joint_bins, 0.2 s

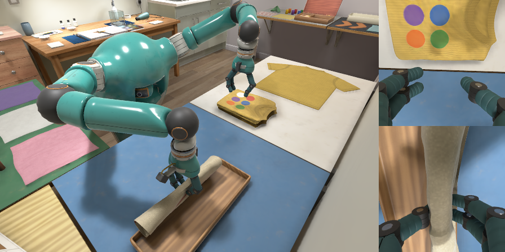R joints 129 65 -91 75 -75 87 33, 627 -240 69, 1 1 -100, -100 -6 -1, 13, tips 0 -13 144, 12 18 146, -12 16 146. L joints 152 79 -104 108 -63 86 56, 485 216 146, 0 0 -100, 100 1 0, 50, tips 0 34 146, 12 -33 146, -12 -33 147. Torso joints 311. Base. Camera 882 -475 576, -55 55 -63, 71 70 -1

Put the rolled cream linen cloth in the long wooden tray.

127 119 129 111 128 129 120 1 128 128 128 128 128 128 128 128 128 128 128 128 128 128 128 128 102 128 128 128 128 128 128 128 128 128 128 128 128 128
